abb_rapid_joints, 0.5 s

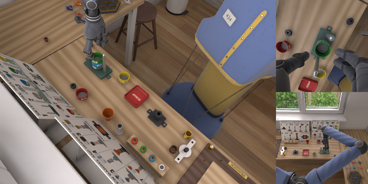R joints 121 45 -123 117 -72 14 -59, 681 -278 888, 0 0 -100, -79 -61 0, 65, tips 0 -44 177, 15 43 178, -15 43 178. Torso joints 560. Base. Camera 894 359 1621, -33 -41 -85, -87 48 11
MoveAbsJ [121.3,45.3,-122.6,117.2,-72.2,14.4,-59.5], vmax, fine, tool0;
g_MoveTo 64.9;
Set_thumb [0.0,-44.4,176.6];
Set_index [15.2,43.0,178.0];
Set_middle [-15.2,42.9,178.3];
Set_torso [560.4];
Set_base [0.0,0.0,0.0];

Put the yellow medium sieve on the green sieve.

MoveAbsJ [124.8,42.2,-118.5,122.6,-73.6,18.9,-50.8], vmax, fine, tool0;
g_MoveTo 66.0;
Set_index [15.2,43.9,178.0];
Set_middle [-15.2,43.4,178.3];
Set_torso [559.2];
